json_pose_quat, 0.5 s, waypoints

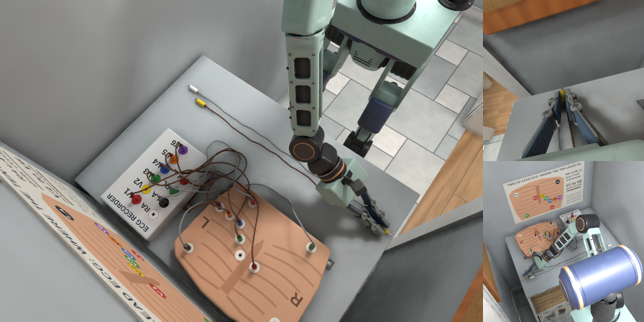R 492 291 21, 1 82 -57, 100 -2 0, 10. Base. Camera 800 171 828, -28 -28 -92, -61 79 -5
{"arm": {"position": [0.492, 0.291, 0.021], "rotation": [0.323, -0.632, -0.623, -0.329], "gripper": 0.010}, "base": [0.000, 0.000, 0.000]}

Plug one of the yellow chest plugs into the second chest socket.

{"arm": {"position": [0.498, 0.286, 0.050], "rotation": [0.306, -0.627, -0.641, -0.319], "gripper": 0.000}}
